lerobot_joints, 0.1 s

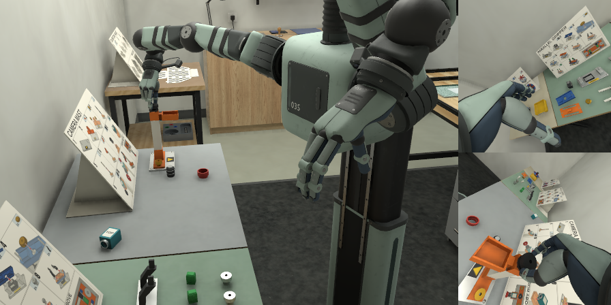R joints 121 71 1 26 80 -95 167, 275 -644 219, 2 1 -100, 65 76 2, 17, tips 13 18 104, 12 59 105, 5 38 52, -8 36 47. L joints 154 -10 -77 113 -73 -22 -13, 397 396 442, 0 0 -100, -100 0 0, 81, tips 13 10 103, 18 -89 104, 3 -89 105, -11 -90 102. Torso joints 820. Base. Camera 750 774 710, -43 -80 -42, -87 49 -3
{"right_j1.pos": 121.1, "right_j2.pos": 70.7, "right_j3.pos": 0.6, "right_j4.pos": 26.2, "right_j5.pos": 79.8, "right_j6.pos": -95.2, "right_j7.pos": 166.9, "right_grip.pos": 22, "right_thumb_x.pos": 12.6, "right_thumb_y.pos": 18.4, "right_thumb_z.pos": 104.1, "right_index_x.pos": 12.4, "right_index_y.pos": 59.0, "right_index_z.pos": 104.8, "right_middle_x.pos": 5.3, "right_middle_y.pos": 37.8, "right_middle_z.pos": 52.4, "right_ring_x.pos": -8.4, "right_ring_y.pos": 35.7, "right_ring_z.pos": 46.7, "left_j1.pos": 154.3, "left_j2.pos": -10.4, "left_j3.pos": -77.5, "left_j4.pos": 113.2, "left_j5.pos": -72.5, "left_j6.pos": -21.8, "left_j7.pos": -13.1, "left_grip.pos": 100, "left_thumb_x.pos": 12.6, "left_thumb_y.pos": 10.3, "left_thumb_z.pos": 103.3, "left_index_x.pos": 17.7, "left_index_y.pos": -89.0, "left_index_z.pos": 104.3, "left_middle_x.pos": 3.4, "left_middle_y.pos": -89.5, "left_middle_z.pos": 105.3, "left_ring_x.pos": -10.5, "left_ring_y.pos": -90.1, "left_ring_z.pos": 102.1, "t1.pos": 820.3, "forward.pos": 0.0, "left.pos": 0.0, "turn_left.pos": 0.0}

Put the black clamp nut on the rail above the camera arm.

{"right_j1.pos": 121.1, "right_j2.pos": 70.6, "right_j3.pos": 0.3, "right_j4.pos": 26.2, "right_j5.pos": 79.6, "right_j6.pos": -95.5, "right_j7.pos": 166.9, "right_grip.pos": 4, "right_thumb_x.pos": 12.6, "right_thumb_y.pos": 19.4, "right_thumb_z.pos": 104.1, "right_index_x.pos": 12.4, "right_index_y.pos": 58.0, "right_index_z.pos": 104.9, "right_middle_x.pos": 5.4, "right_middle_y.pos": 37.8, "right_middle_z.pos": 52.3, "right_ring_x.pos": -8.4, "right_ring_y.pos": 35.3, "right_ring_z.pos": 47.1, "left_j1.pos": 154.3, "left_j2.pos": -10.4, "left_j3.pos": -77.5, "left_j4.pos": 113.2, "left_j5.pos": -72.5, "left_j6.pos": -21.8, "left_j7.pos": -13.2, "left_grip.pos": 100, "left_thumb_x.pos": 12.6, "left_thumb_y.pos": 10.3, "left_thumb_z.pos": 103.3, "left_index_x.pos": 17.7, "left_index_y.pos": -89.0, "left_index_z.pos": 104.3, "left_middle_x.pos": 3.4, "left_middle_y.pos": -89.5, "left_middle_z.pos": 105.3, "left_ring_x.pos": -10.5, "left_ring_y.pos": -90.1, "left_ring_z.pos": 102.1, "t1.pos": 820.3, "forward.pos": 0.0, "left.pos": 0.0, "turn_left.pos": 0.0}
